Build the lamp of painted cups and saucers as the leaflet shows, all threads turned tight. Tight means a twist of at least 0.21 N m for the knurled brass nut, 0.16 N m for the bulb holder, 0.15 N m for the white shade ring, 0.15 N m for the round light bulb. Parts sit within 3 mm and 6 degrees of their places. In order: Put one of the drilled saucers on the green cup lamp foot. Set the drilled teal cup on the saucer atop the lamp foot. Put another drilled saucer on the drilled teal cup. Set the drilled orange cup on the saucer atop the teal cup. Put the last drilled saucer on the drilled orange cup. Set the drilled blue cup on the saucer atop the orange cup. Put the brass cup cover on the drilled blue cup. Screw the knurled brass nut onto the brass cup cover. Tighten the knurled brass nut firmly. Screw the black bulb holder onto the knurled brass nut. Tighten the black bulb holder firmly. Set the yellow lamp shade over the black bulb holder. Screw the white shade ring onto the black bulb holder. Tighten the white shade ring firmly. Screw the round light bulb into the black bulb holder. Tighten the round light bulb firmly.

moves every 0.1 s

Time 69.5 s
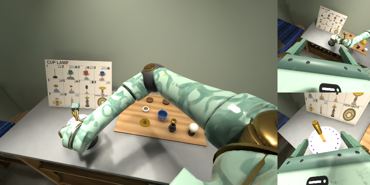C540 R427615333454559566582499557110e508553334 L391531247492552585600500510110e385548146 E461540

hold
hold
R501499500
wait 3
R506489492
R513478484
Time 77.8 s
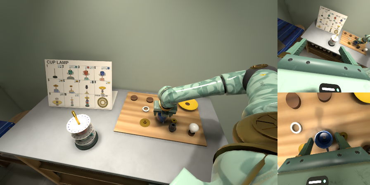C540 R529637364505593536599499488072e589551328 L391531247492552585600500510110e385548146 E461540

R501498502519500497500
R500498502519500497500e494506503
R500498502519500497500
R500498502520500498500
R501499501520500498500
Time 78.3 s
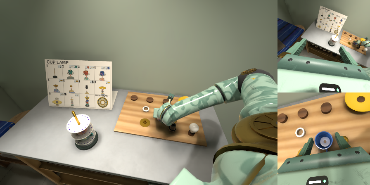C540 R529636365508573567599500488072e586555329 L392530247492552585600500510110e385548145 E461540

R500498501518500498460
R500498501511500498460
R501500500504500499460
R501500500500500500490
R501501500499500500490
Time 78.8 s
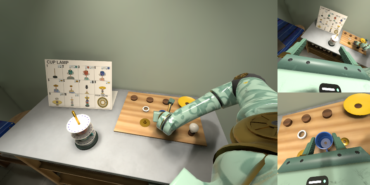C540 R529636365509564577599500488055e584559329 L391530247492552585600500510110e385548146 E461540

R501501500500500499490
hold
hold
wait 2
R499487500500498500500
R496474499499494500500
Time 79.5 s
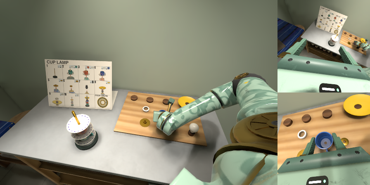C540 R529633365508563577599499490055e585558329 L392530247492552585600500510110e385548145 E461540

R485466496499489500500
R473464493500484500500
R463468490500482500500
R456472488500482501500
R453474487500483501500
